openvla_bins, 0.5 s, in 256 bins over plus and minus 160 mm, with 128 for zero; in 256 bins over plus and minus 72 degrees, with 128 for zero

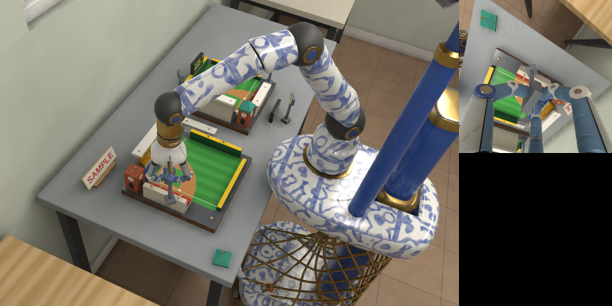R -164 66 1124, -14 65 74, -92 -37 15, 9, tips 0 -18 132, 8 6 131, -7 6 131. Base. Camera 1934, 12 -66 -74

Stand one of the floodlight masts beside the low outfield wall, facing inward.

201 148 156 122 167 174 0 128 128 128 129 127 128 127 128 128 128 128 128
